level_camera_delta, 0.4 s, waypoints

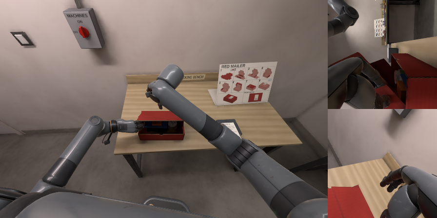R -42 449 438, 1 100 0, -50 0 87, 84, tips 17 -4 123, 28 97 125, 6 97 125, -17 97 121. L -132 597 391, 47 55 69, -88 29 36, 0, tips 17 -38 123, 24 -55 124, 6 -53 124, -13 -52 120. Base. Head 8 50. Camera 721, 0 77 64, 100 0 0

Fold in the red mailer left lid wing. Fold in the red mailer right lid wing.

R499501502500500500501t500500500i500500500m500500500r500500500 L500501501500500500499t503491497i500505498m500502499r500503498 B500500500
